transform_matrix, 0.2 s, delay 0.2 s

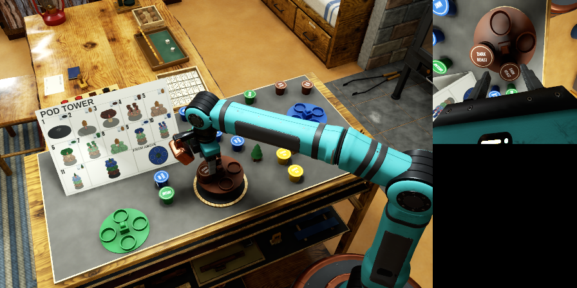R 580 297 144, 0 0 -100, -99 16 0, 65. Camera -93 673 1097, 57 -35 -75, -55 -84 -2
matrix: -0.162 -0.987 -0.002 0.580 -0.987 0.162 -0.001 0.297 0.001 0.002 -1.000 0.144; gripper: 0.065

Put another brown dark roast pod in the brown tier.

matrix: -0.226 -0.974 -0.005 0.635 -0.974 0.226 0.001 0.183 0.001 0.005 -1.000 0.148; gripper: 0.069
